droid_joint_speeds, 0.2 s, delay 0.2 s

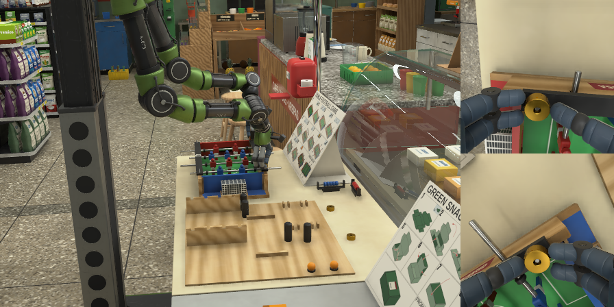R joints -20 5 78 31 -56 126, 494 -22 890, 0 -1 -100, -47 -88 1, 24, tips 0 -21 129, 12 19 130, -12 20 131. L joints 24 13 68 36 -98 65, 494 337 890, 0 0 -100, -1 -100 0, 24, tips 0 21 129, 12 -20 131, -12 -20 130. Torso joints 823. Base. Camera 251 -1919 1559, 6 95 -31, 100 -8 -4

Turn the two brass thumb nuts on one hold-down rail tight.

[-0.01, 0.49, -0.68, -0.21, -1.25, -1.82, 0.81, 0.000, 0.001, 0.006, 0.000, 0.000, 0.000, 0.000, 0.000, 0.000, -0.16, -0.38, 0.45, -0.41, 1.41, 2.02, 0.80, 0.000, 0.000, 0.000, 0.000, 0.000, 0.000, 0.000, 0.000, 0.000, 0.000, 0.000, 0.000, 0.00]
